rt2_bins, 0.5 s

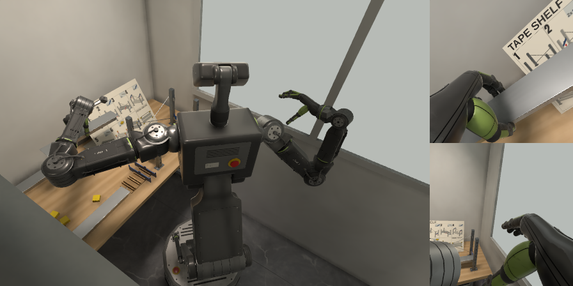R 118 -317 1247, 41 65 -65, 81 7 58, 96, tips 15 -12 123, 21 106 124, 4 106 125, -13 107 122, -28 104 102. L 329 550 1042, -2 3 -100, -74 -67 -1, 52, tips 15 -14 124, 24 -81 126, 6 -81 126, -10 -43 56, -22 -42 51. Base. Camera -661 221 1863, 69 -22 -69, -23 -97 8

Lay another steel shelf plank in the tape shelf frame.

0 128 128 128 128 128 128 0 128 128 128 128 128 128 128 128 128 128 128 128 128 128 128 163 47 166 129 128 134 158 127 131 130 127 127 129 128 127 129 128 128 128 128 128 128 128 128 128
